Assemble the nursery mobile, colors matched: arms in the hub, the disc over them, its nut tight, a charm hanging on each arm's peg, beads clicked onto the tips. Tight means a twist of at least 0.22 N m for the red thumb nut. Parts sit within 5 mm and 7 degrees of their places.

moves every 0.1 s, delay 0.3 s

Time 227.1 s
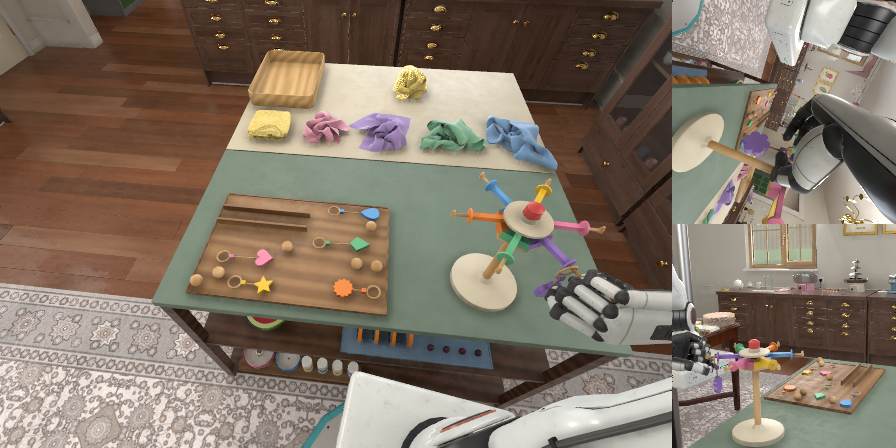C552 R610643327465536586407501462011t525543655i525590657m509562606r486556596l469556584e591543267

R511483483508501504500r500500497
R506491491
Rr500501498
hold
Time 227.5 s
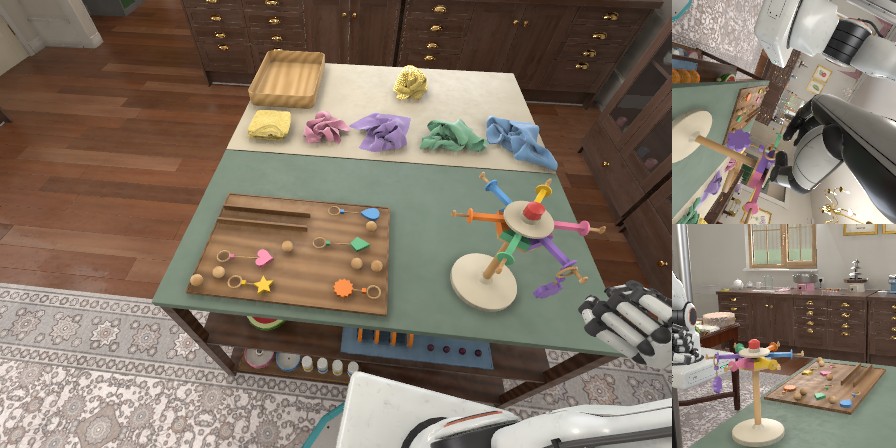C552 R616632317465525590407500464011t525543655i525590657m509562605r486556596l470556585e592543261

hold
hold
hold
hold
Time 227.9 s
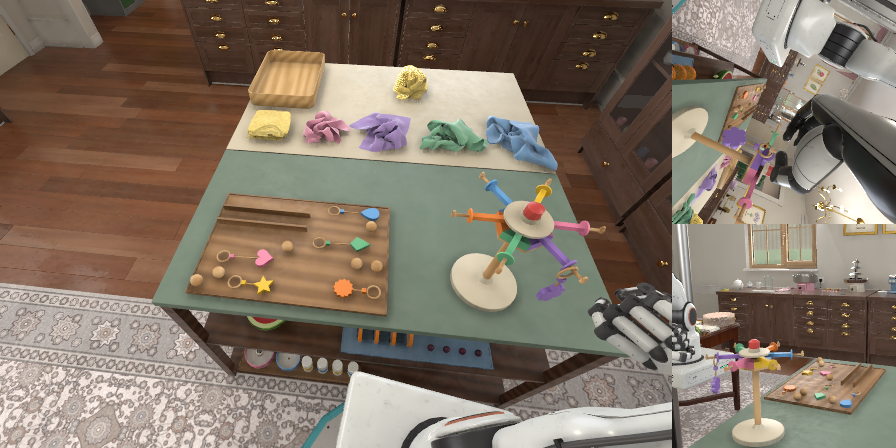C552 R617631316465523591407500465011t525543655i525590657m509562605r486557594l470556585e593544260

hold
hold
hold
R495501500496503496500t500501500i500499500
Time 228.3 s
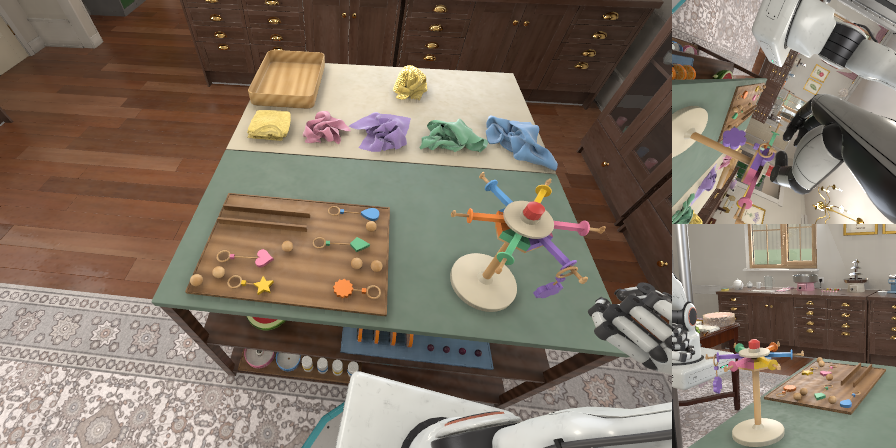C552 R617631316465523591407500464011t525543655i525590657m509562605r486557594l470556585e593544260

R493500501491504492500t500505500i500495500
R493493505485498495500i500495500
R495489510482492501500
R495493512485493501500t500500499i500498499l500500499
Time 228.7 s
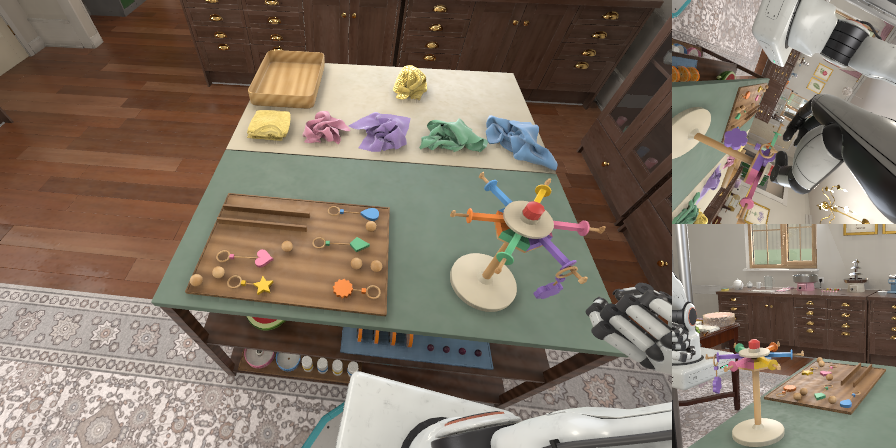C552 R616631316469527591406502467010t525544655i525589657m509562605r486557594l470556585e590542260

R495499510490497499500t500504498i501494497m500500497r500500497l500500497
R496502505495499499500t499501500i500499500m500500501r499500500l500499500
Rt500502499i501496499m500500499r500500499l501500500
R499501500t500499501i500502501m500500502r500500502l500500502
